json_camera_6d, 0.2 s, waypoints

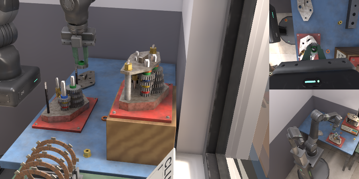R -192 -106 1069, -2 79 61, 100 5 -3, 23. Base. Camera 566, 3 -90 -44
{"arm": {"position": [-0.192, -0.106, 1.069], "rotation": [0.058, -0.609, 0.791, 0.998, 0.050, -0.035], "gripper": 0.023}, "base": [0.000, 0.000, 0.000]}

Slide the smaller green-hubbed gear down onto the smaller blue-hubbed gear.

{"arm": {"position": [-0.240, -0.066, 0.996], "rotation": [0.072, -0.606, 0.792, 0.997, 0.058, -0.046], "gripper": 0.000}, "base": [0.000, 0.000, -0.001]}
